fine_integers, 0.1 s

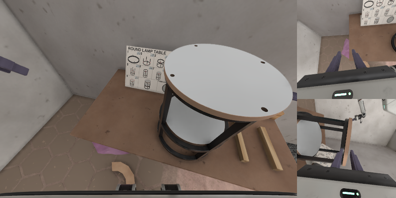R 349 -383 1039, 43 90 0, 0 0 100, 30. L 445 422 1034, 50 0 -87, -13 -99 -8, 45. Base. Head 0 50. Camera 147 0 1243, 64 0 -77, 0 -100 0
34894,-38278,103877,4429,19756,19779,2962,44509,42214,103395,-29889,2276,-7968,4534,0,0,0,-9,8716

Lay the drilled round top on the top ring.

34395,-39378,103974,4391,19736,19800,2962,44516,42202,103418,-29888,2274,-7967,4534,-2,-6,-4,-3,8716
